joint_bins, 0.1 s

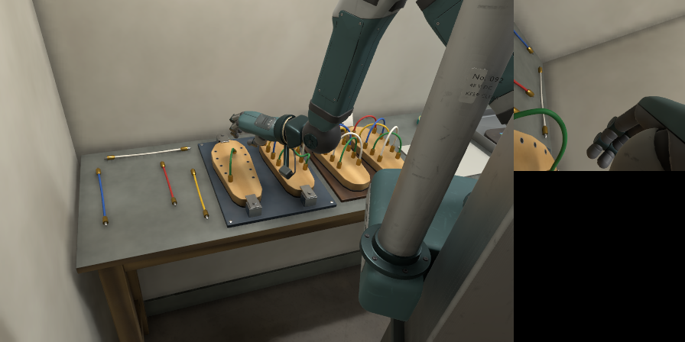R joints -62 43 129 -63 -28, 319 490 104, 53 39 -76, 3 88 47, 22, tips 15 28 124, 21 65 126, 4 66 125. Torso joints 683. Base. Camera -436 279 612, 77 18 -61, 27 -96 6

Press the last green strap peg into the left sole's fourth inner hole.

129 130 128 124 126 61 128 128 128 128 128 128 128 128 128 128 128 128 128
